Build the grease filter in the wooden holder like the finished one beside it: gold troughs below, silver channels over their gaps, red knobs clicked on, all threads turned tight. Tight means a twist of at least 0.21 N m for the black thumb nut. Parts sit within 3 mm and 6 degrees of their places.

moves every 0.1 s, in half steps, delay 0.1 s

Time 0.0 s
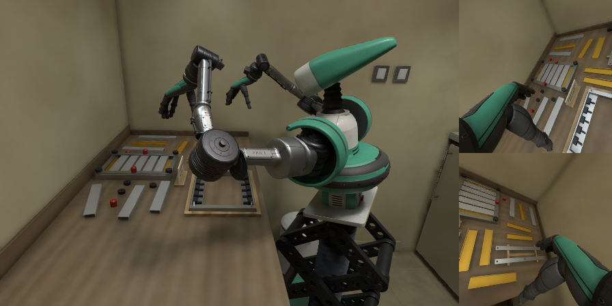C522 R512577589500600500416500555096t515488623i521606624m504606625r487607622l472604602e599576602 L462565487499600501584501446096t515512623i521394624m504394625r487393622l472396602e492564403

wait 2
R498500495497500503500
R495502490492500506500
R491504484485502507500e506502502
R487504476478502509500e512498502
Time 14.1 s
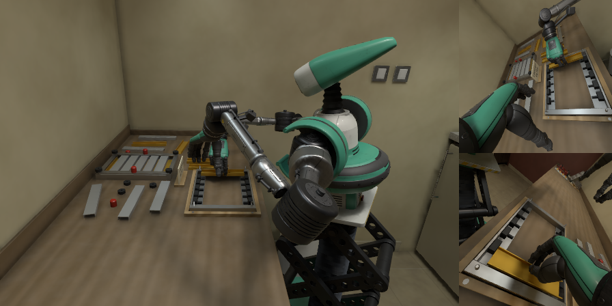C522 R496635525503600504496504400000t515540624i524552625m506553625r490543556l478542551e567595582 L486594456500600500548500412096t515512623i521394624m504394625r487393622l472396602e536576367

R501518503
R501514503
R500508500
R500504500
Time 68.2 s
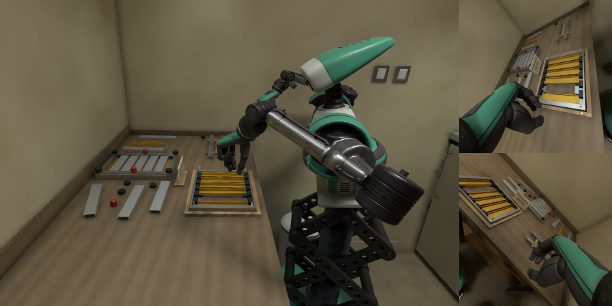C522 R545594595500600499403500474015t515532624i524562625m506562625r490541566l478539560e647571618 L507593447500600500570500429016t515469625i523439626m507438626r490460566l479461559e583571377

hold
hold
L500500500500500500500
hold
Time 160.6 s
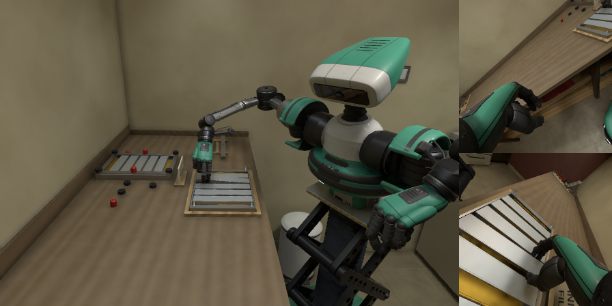C522 R479633512493600498502499400032t515523624i524570626m506570625r490542556l478542551e544568585 L579594368500600500600500505016t515469625i523439626m507438626r490460566l479461559e683571376

hold
R500502500
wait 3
Rt500505499i499497499m500498499
Rt500499500i500499500m500499500
Ri500501500m500501500
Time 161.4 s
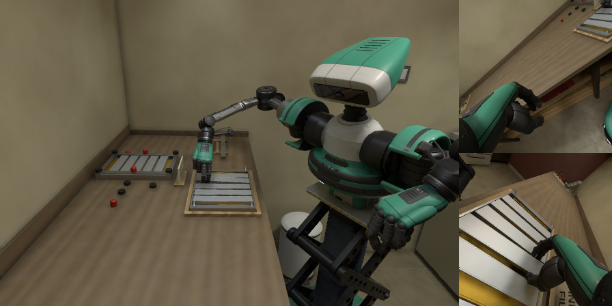C522 R479634512493600499502499400032t515523624i524570626m506571625r490542556l478542551e544568585 L579594368500600500600500505016t515469625i523438626m507438626r490460566l479461559e683571376

Rt500498500i500502500m500502500
Rt500497500i500502500m500502500
Ri500502500
Ri500502500m500501500
Rt500496500
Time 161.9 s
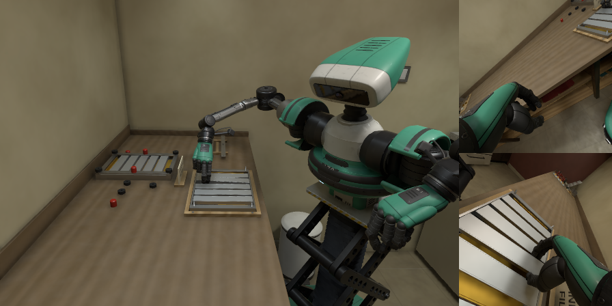C522 R479634512493600498502499400035t515523624i524572625m506574625r490542556l478542551e544568585 L579594368500600500600500505016t515469625i523439626m507438626r490460566l479461559e683571376

Ri500502500
Rt500495501
R499496502t500495501i501503501
R499492502t500494501
R500484500
R500476500i500501500
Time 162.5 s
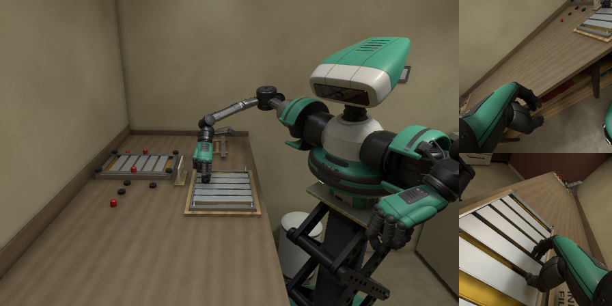C522 R479633512493600499502499400040t515519624i525574626m506574625r490542556l478542551e544568585 L579594368500600500600500505016t515469625i523439626m507438626r490460566l479461559e683571376

R500474500t500502500i499500499r500498503l500500503
R500480500i499499499r500498506l501498505
R501486498r500499505l501498506
Rr500500503l500499503
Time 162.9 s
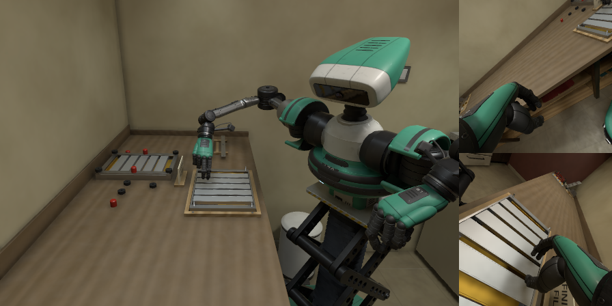C522 R479628512493600499502499400040t515519624i524574625m506574625r490540560l478541555e545567585 L579594368500600500600500505016t515469625i523439626m507438626r490460566l479461559e683571376

R500496500t500501500r500501504l500500502
Rl500500502
hold
Rr500500502
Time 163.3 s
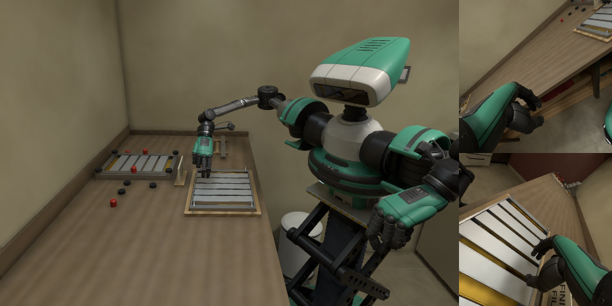C522 R479628512493600498502499400039t515520624i524574625m506574625r490541565l478540558e545567585 L579594368500600500600500505016t515469625i523439626m507438626r490460566l479461559e683571376

Rl500499501
R494494498500502500500t500502500m500499500r500499501
R486484493500508500500t500506499i500497500m500497499r500500499l501499500
R471466486501516498500t500501500i500499500m500499500r500499500l501500500
R453444475501526498500t500505499i500497500m500497499r500500499
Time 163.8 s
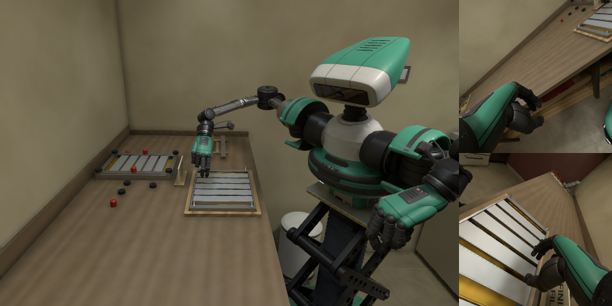C522 R477626511493600499498499400034t515523624i524572625m506572625r490540565l479539559e543568585 L579594368500600500600500505016t515469625i523439626m507438626r490460566l479461559e683571376

R437434468499536497500t500499500i500499500m500500501r500500501l500500501
R424434461499544497500
R412446455501550498500
R403464450500556500500
